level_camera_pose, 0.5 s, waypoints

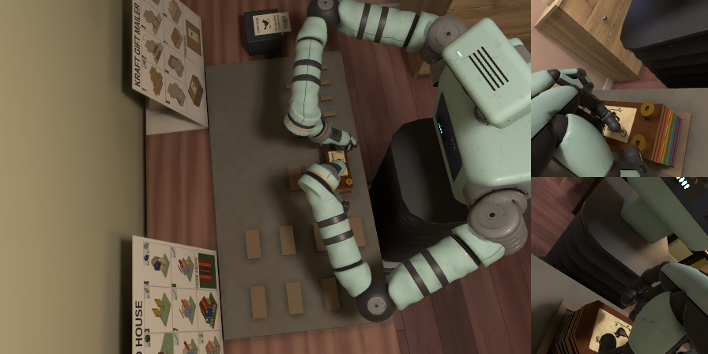R 144 1152 519, 1 100 0, 99 -2 -17, 23, tips 13 15 91, 13 64 91, 5 36 62. L 130 1150 422, -2 100 -3, -51 -4 -86, 14, tips 19 -21 91, 14 -58 92, 5 -37 54. Base. Camera 1248, -4 93 35, 100 5 0
R536788380501600500599498483023t500500500i500500500m500500500 L533788355498600497449496414014t500500500i500500500m500500500 B500500500

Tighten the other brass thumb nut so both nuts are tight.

R534779384500600498552499414023i500499500m500500499 L532784346498600497449496414015t495501500i499498500m500500507
